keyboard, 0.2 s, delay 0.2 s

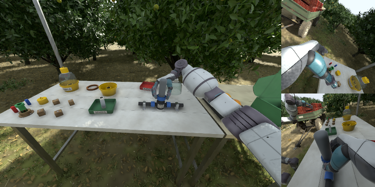R 136 334 535, -14 75 -65, -98 0 21, 49, tips 22 23 153, 34 93 155, 9 94 154. L -600 125 264, -13 46 88, 96 -14 22, 119, tips 21 14 152, 30 -130 154, 6 -130 154. Base. Head -1 30. Camera 421, 0 51 86, 100 0 0

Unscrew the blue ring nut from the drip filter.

R> s1 e8 z3 thumb 0 -1 0 index 0 1 0 middle 0 1 0
